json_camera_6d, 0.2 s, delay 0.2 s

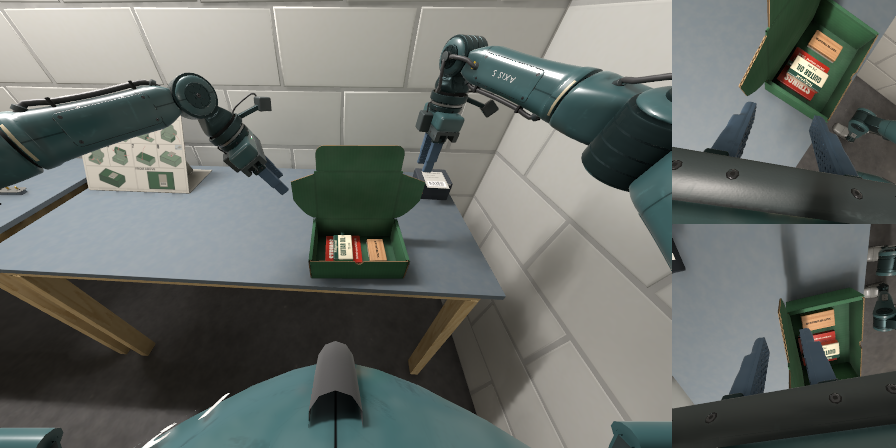R 218 -149 547, -6 74 67, 0 67 -74, 34. L -130 -98 509, 49 51 71, 35 63 -69, 58. Base. Head 0 42. Camera 511, 0 -74 -67
{"right": {"position": [0.218, -0.149, 0.547], "rotation": [0.998, 0.044, 0.039, 0.000, 0.672, -0.741], "gripper": 0.034}, "left": {"position": [-0.130, -0.098, 0.509], "rotation": [0.795, -0.592, -0.128, 0.355, 0.627, -0.694], "gripper": 0.058}, "base": [0.000, 0.000, 0.000], "head": [-0.001, 0.735]}

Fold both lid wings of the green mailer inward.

{"right": {"position": [0.218, -0.149, 0.547], "rotation": [0.998, 0.045, 0.039, -0.001, 0.671, -0.741], "gripper": 0.034}, "left": {"position": [-0.147, -0.116, 0.570], "rotation": [0.816, -0.434, -0.381, 0.015, 0.675, -0.738], "gripper": 0.058}, "base": [0.000, 0.000, 0.000], "head": [-0.001, 0.734]}
